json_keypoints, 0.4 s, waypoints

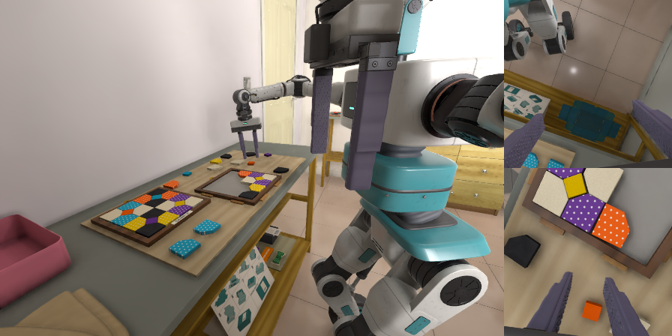R 425 -395 880, -12 2 -99, 98 -14 -12, 46. L 321 300 1082, 0 0 -100, 0 100 0, 128. Base. Camera 440 590 1180, -2 -94 -34, -100 3 -4
{"right": {"points": [439.2, -397.1, 998.8, 393.0, -390.2, 883.5, 457.5, -399.7, 875.8]}, "left": {"points": [321.4, 299.7, 1201.6, 321.3, 373.6, 1081.5, 321.7, 225.6, 1081.7]}, "base": [0.0, 0.0, 0.000]}

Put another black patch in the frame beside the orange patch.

{"right": {"points": [449.1, -544.3, 991.6, 399.8, -554.5, 877.9, 463.3, -541.1, 868.1]}, "left": {"points": [321.4, 299.6, 1201.3, 321.3, 373.5, 1081.2, 321.6, 225.5, 1081.3]}}
